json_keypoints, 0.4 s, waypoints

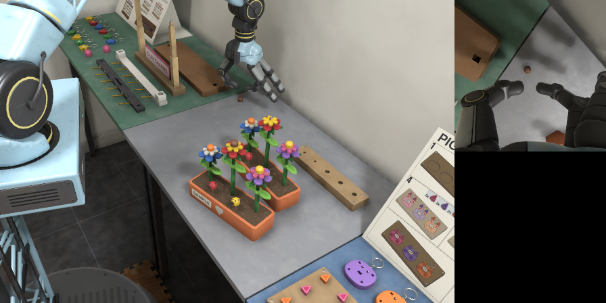R 649 455 56, -1 -1 -100, 80 -60 0, 21, tips 0 -23 158, 30 125 157, 0 21 160, -30 122 160. Camera 276 -736 794, 21 75 -63, 97 -25 2
{"arm": {"points": [650.0, 456.3, 176.4, 632.4, 467.8, 56.5, 665.2, 443.1, 56.4], "thumb": [0.0, -23.5, 157.7], "index": [30.3, 124.9, 156.6], "middle": [0.0, 21.0, 160.0], "ring": [-30.3, 121.6, 159.8]}}

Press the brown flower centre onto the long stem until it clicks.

{"arm": {"points": [650.4, 467.2, 159.6, 633.5, 480.2, 39.7, 666.2, 455.0, 39.5], "thumb": [0.0, -23.6, 157.8], "index": [30.3, 124.0, 156.8], "middle": [0.0, 21.4, 160.3], "ring": [-30.3, 124.3, 157.1]}}
